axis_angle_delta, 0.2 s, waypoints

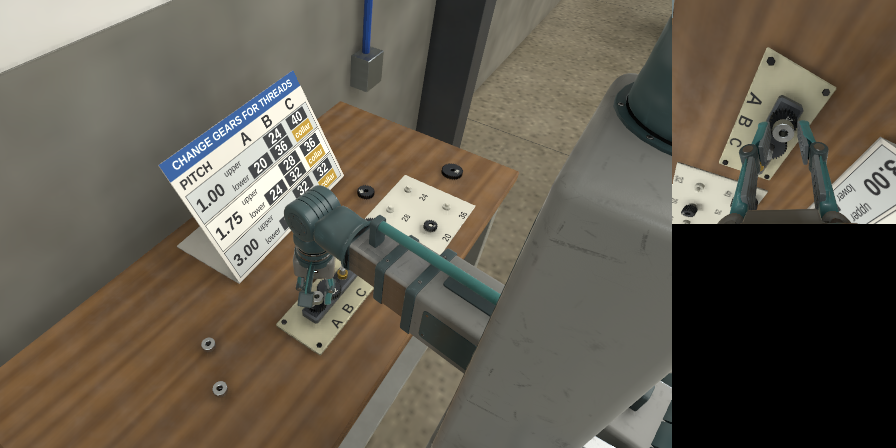R 124 531 70, 0 0 -100, -51 86 0, 33. Camera -281 200 833, 56 39 -73, 58 -82 1

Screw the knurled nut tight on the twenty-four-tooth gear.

position: 0.0 -0.1 0.0; rotation: 0.00 -0.01 1.00 38.1; gripper: 1.5
